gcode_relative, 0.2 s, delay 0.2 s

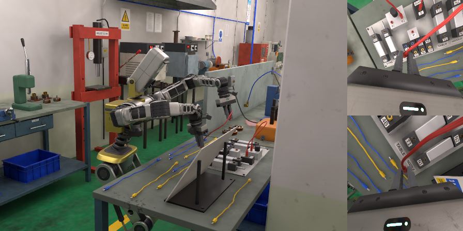R 441 -27 105, 20 16 -97, 85 -51 9, 13. L 554 194 228, 31 -5 -95, -69 -70 -19, 12. Base. Camera 840 -1784 672, -30 93 -22, 95 31 4

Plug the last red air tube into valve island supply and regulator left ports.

T1 G91 G1 X35.1 Y32.9 Z9.2 A6.2 B-2.6 C-1.4 S0.0
T2 G91 G1 X41.6 Y4.0 Z-11.5 A-5.6 B-4.1 C3.7 S0.1
